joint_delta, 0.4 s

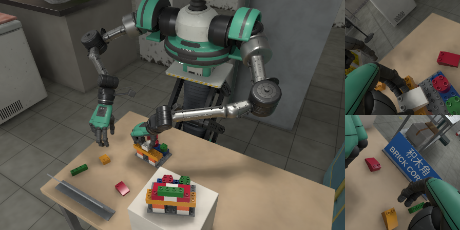R joints 56 57 -67 116 40 -60 47, 498 -159 108, 0 1 -100, 97 26 0, 54, tips 15 12 124, 24 81 126, 6 81 125, -10 40 66, -21 40 59. L joints 73 32 -84 91 97 -57 -49, 445 -16 93, 0 0 -100, 14 99 0, 26, tips 15 -26 124, 23 -67 125, 6 -67 125, -10 -43 56, -22 -42 51. Torso joints 255. Base. Camera 1020 410 812, -68 -37 -63, -47 88 0

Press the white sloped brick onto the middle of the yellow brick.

R500499500499500500499501t500500501i500500500m500500500r500500500l500500500 L490498499491498507491485t502473491i498513496m499514495r500501500l501501500 B500500500
